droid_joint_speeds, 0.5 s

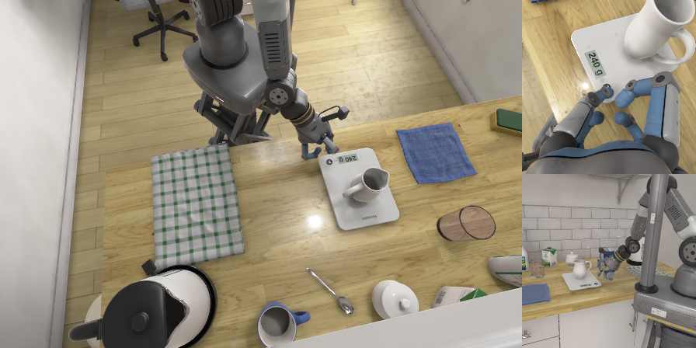R joints -75 32 131 132 29 -40, 52 425 75, -19 64 -74, 94 -11 -34, 6, tips 0 0 123, 19 0 91, 0 19 91, -19 0 91. Torso joints 318. Camera 398 498 670, -27 -25 -93, -67 74 0

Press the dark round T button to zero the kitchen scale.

[-0.05, 0.30, -0.14, 0.25, 0.10, -0.23, 0.96, 0.000, 0.000, 0.000, 0.000, 0.000, 0.000, 0.000, 0.000, 0.000, 0.000, 0.000, 0.000, 0.000]
